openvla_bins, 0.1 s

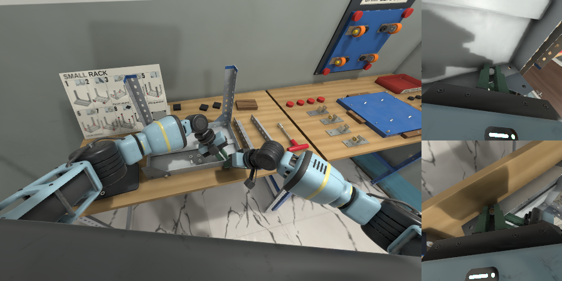R 75 103 644, -50 28 82, -87 -16 -47, 12. L 63 82 664, 56 69 46, 83 -48 -29, 12. Base. Head 5 49. Camera 575, 0 -66 -75

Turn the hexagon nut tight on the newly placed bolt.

128 128 128 131 138 118 63 128 128 128 128 128 128 6 128 128 128 128 128
